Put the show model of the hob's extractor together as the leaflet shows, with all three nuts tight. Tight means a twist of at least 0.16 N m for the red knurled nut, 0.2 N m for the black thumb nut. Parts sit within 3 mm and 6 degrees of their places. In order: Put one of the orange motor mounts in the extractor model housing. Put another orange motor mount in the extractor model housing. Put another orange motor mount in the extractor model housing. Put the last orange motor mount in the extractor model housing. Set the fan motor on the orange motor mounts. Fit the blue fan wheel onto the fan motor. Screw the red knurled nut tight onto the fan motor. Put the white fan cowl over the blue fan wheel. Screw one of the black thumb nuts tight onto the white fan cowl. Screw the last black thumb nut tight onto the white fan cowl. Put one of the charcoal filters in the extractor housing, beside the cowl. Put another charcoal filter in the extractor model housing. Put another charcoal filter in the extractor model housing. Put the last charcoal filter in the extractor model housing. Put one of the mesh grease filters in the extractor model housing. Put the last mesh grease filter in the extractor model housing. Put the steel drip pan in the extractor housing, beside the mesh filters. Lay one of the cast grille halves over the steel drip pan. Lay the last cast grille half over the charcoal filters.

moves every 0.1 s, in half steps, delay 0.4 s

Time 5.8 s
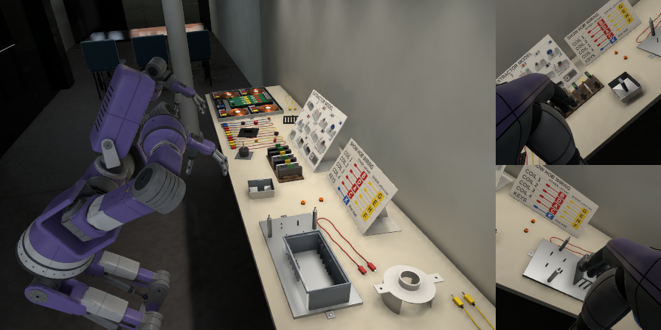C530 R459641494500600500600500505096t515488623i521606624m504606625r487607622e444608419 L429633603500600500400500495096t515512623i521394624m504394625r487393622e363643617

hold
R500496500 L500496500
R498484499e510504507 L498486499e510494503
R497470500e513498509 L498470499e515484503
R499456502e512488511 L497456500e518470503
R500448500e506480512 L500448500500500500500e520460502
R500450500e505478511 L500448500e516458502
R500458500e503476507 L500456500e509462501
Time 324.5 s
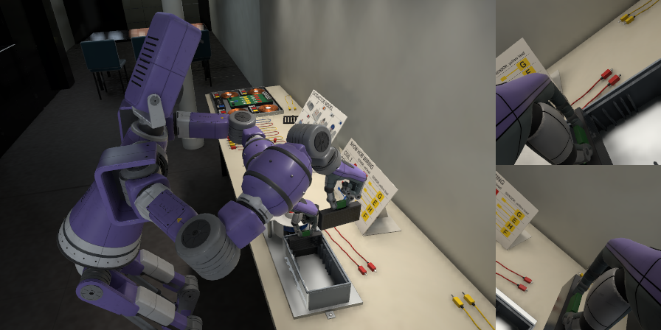C530 R551628425500600500594500534013t515524624i515560626m507545562r490543555e477610370 L536687468501600500402501479011t515471624i515435625m507456563r490458556e488623534

L498542499e491548499
L499534502e491542499
L500522500e493528500
L500514500e493520500
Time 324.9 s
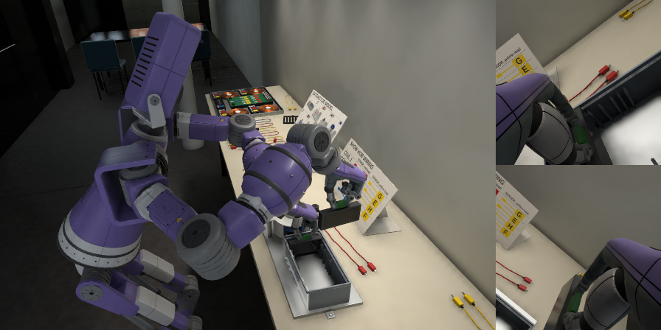C530 R551628425500600500594500534013t515524624i515560626m507545562r490543555e477610370 L536693468501600500402501479011t515471624i515435625m507456563r490458556e487626533

Le496514499
hold
hold
hold
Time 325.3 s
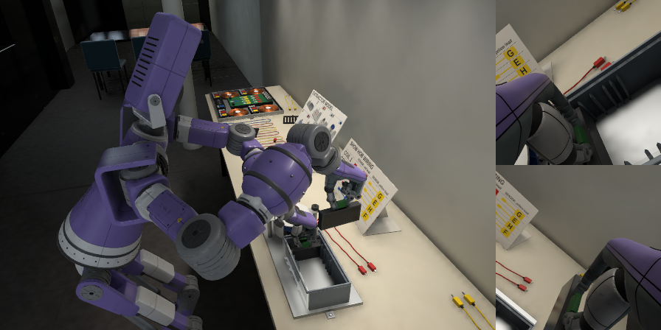C530 R551628425500600500594500534013t515524624i515560626m507545562r490543555e477610371 L535700468501600500402501479011t515471624i515435625m507456563r490458556e486634533

Lt502492498i501508498r500499500
Lt500497500i500503500
L500502500t500501500i500499500r500501500
Lt500501500i500499500r500501500
Lt500502500i500498500
Lt500503500i500498500
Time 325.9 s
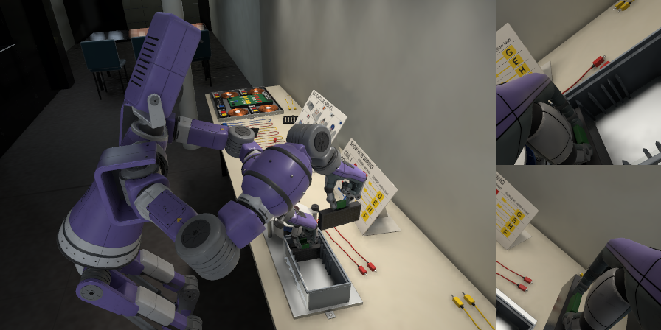C530 R551628425500600500594500534013t515524624i515560626m507545562r490543555e477610370 L535700468501600500402501479013t515472624i515433625m507456563r490458556e485636533

Lt500504500i500496500
Lt500505500i500496500
Li500496500
Rt500512498 Lt500504500i500497500
L500498500
L499482502
R499502502 L500462507t499500500
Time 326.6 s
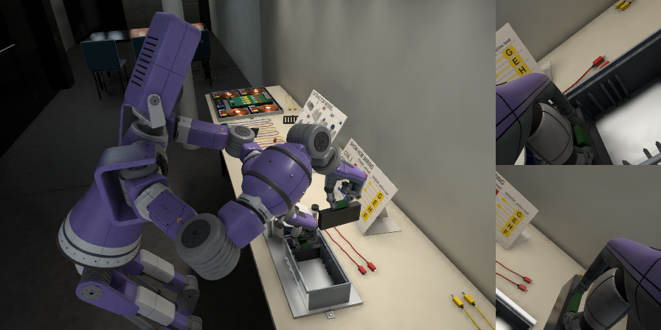C530 R551628425500600500594500534013t515524624i515560626m507545562r490543555e477610370 L535700468501600500402501479019t515476624i515429625m507456563r490458556e485636533

R495514514500502500500 L497448532i500501500m500501505r500501504
R490530527 L490444562500502500500t500500501m500501506r500501505e499464570
R484552547500504500500 L487442584m499499507r500501505e492458590
R477568560500506500500 L487440591499504502500m499500506r500501506e483458596
